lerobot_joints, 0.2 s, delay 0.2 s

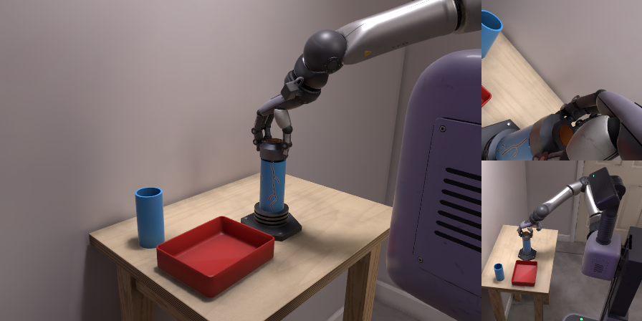R joints 141 52 40 122 78 50 -115, 486 -139 166, -1 -1 -100, 99 10 -2, 46, tips 13 10 105, 18 68 105, 4 69 105, -10 65 102. Torso joints 785. Base. Camera -56 356 380, 75 -58 -31, -61 -79 1
{"j1.pos": 141.4, "j2.pos": 51.8, "j3.pos": 40.0, "j4.pos": 122.4, "j5.pos": 77.9, "j6.pos": 50.2, "j7.pos": -115.1, "grip.pos": 57, "thumb_x.pos": 13.5, "thumb_y.pos": 9.9, "thumb_z.pos": 104.7, "index_x.pos": 18.2, "index_y.pos": 68.1, "index_z.pos": 105.5, "middle_x.pos": 3.8, "middle_y.pos": 69.5, "middle_z.pos": 105.4, "ring_x.pos": -10.2, "ring_y.pos": 64.6, "ring_z.pos": 102.0, "t1.pos": 785.1, "forward.pos": 0.0, "left.pos": 0.0, "turn_left.pos": 0.0}

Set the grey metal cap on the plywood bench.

{"j1.pos": 138.3, "j2.pos": 59.7, "j3.pos": 42.4, "j4.pos": 117.1, "j5.pos": 98.8, "j6.pos": 41.0, "j7.pos": -164.1, "grip.pos": 39, "thumb_x.pos": 10.5, "thumb_y.pos": 27.6, "thumb_z.pos": 101.8, "index_x.pos": 17.4, "index_y.pos": 59.1, "index_z.pos": 104.6, "middle_x.pos": 3.6, "middle_y.pos": 61.8, "middle_z.pos": 104.0, "ring_x.pos": -9.9, "ring_y.pos": 62.5, "ring_z.pos": 101.5, "t1.pos": 785.3, "forward.pos": -0.2, "left.pos": -0.2, "turn_left.pos": 0.0}
